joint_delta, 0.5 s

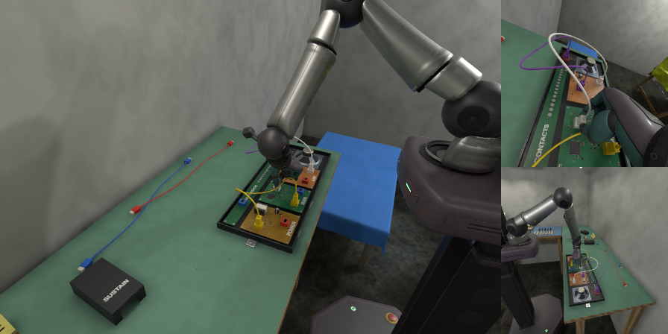R joints 26 62 35 108 100 -72 5, 445 -106 44, 16 -11 -98, -46 -89 2, 1, tips 9 34 123, 17 57 125, 6 45 63, -10 43 56, -22 42 51. Torso joints 800. Base. Camera 362 635 557, 19 -82 -53, -97 -25 4

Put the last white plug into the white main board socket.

R501500487524447533484499t511534484i507466479m500500500r500500500l500500500 T499 B500500500
